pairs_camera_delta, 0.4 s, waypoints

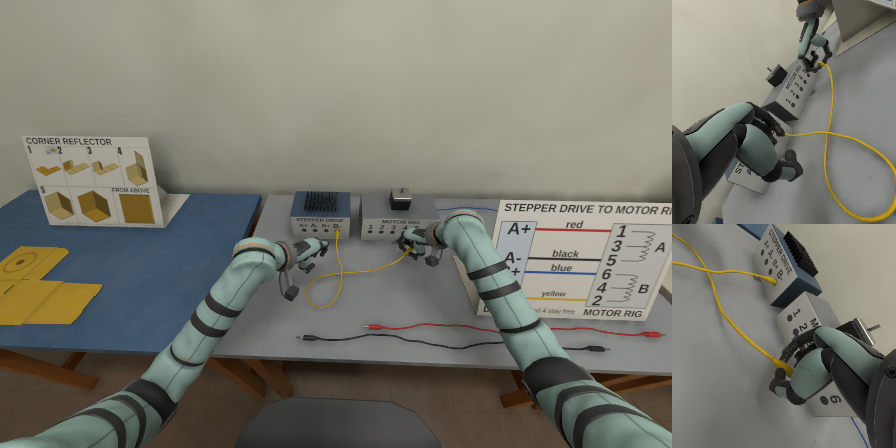R 205 84 666, 0 70 71, -55 -60 59, 1, tips 14 29 90, 18 47 91, 5 38 53. L -47 95 599, 19 51 84, -62 72 -29, 14, tips 14 -21 90, 15 -58 91, 5 -37 62. Base. Camera 598, 0 -70 -71

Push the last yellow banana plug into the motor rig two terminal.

R: position x=-30 y=-23 z=+14 rotation rx=-0.4 ry=-18.7 rz=-18.6 grip=-1 thumb thumb_x=+1 thumb_y=+8 thumb_z=-4 index index_x=+0 index_y=-8 index_z=-4 middle middle_x=+0 middle_y=+0 middle_z=+0 | L: position x=+0 y=+0 z=+0 grip=+1 thumb thumb_x=+0 thumb_y=+0 thumb_z=+0 index index_x=+0 index_y=+0 index_z=+0 middle middle_x=+0 middle_y=+0 middle_z=-1 | base forward=+0 left=+0 turn_left=+0.0
